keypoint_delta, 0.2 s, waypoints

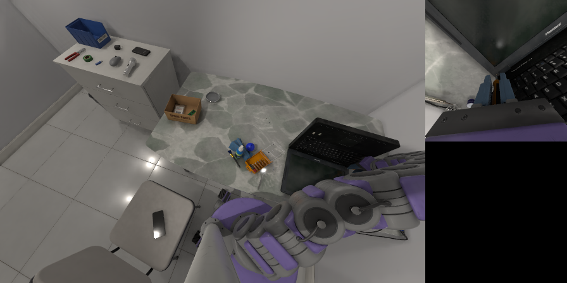R 745 735 205, 9 97 21, -64 -10 76, 19. Base. Camera 796, 0 89 45, 100 0 0

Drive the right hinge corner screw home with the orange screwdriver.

R503503500492496517507503477 B500500500
